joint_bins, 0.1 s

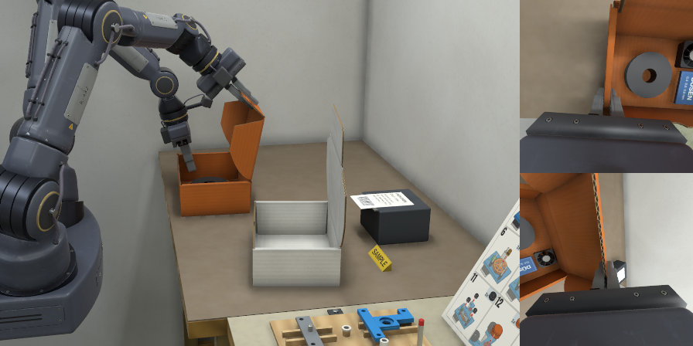R joints -60 51 -8 66 -50 60 -15, 527 186 1091, 71 -4 -70, 70 -4 71, 2. L joints 35 11 15 120 -29 31 -5, 399 348 895, 27 -1 -96, -7 -100 0, 9. Torso joints 477. Base. Camera 248 -1378 1459, 18 93 -32, 98 -19 0

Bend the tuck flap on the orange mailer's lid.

118 138 108 139 101 112 163 0 128 128 128 128 128 128 128 18 128 128 128 128
